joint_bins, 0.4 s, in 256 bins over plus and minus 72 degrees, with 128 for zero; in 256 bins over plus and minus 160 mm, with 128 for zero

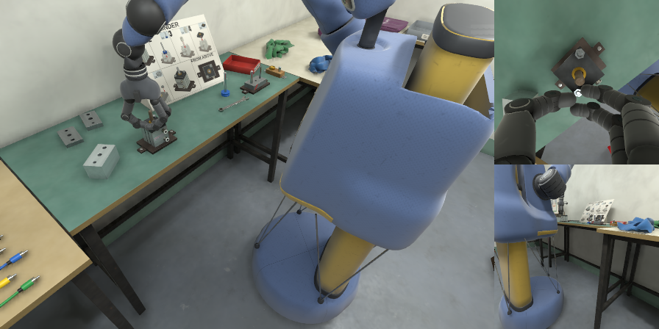R joints 140 -11 -121 101 -38 40 -8, 592 278 891, 1 0 -100, -82 -57 -1, 0, tips 0 -12 159, 15 15 161, -15 0 155. Torso joints 443. Base. Camera -19 752 1420, 33 -64 -69, -87 -49 4

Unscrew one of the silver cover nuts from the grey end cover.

131 127 124 129 135 129 73 0 128 125 131 128 131 130 128 128 128 128 128 128 128
